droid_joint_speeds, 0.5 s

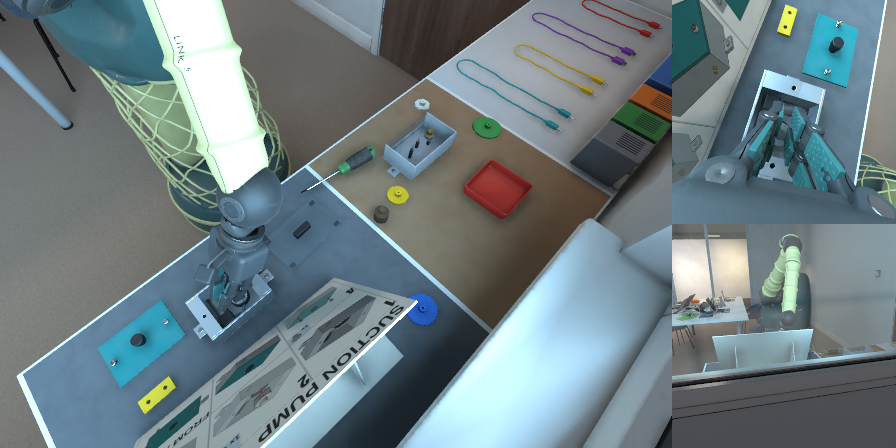R joints 133 -6 -18 106 -21 -32 109, 704 -436 63, -8 -46 -88, -99 17 0, 13. Torso joints 530. Camera 960 -454 645, -28 37 -89, 80 60 -1

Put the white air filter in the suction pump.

[-0.03, -0.01, 0.00, -0.01, 0.01, 0.01, 0.02, 1.00, 0.000]
